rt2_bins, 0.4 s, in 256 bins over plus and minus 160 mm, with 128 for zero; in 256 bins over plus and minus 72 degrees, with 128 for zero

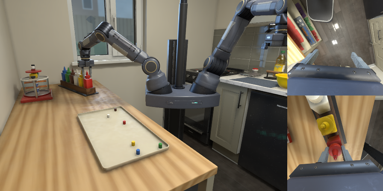R -159 -677 145, 0 0 -100, -56 83 0, 40. L 431 308 305, 0 0 -100, 0 100 0, 110. Base. Camera 1163 -244 395, -96 0 -29, 0 100 0

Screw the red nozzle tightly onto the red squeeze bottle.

0 128 128 127 128 128 54 183 128 128 128 128 128 128 0 128 128 128
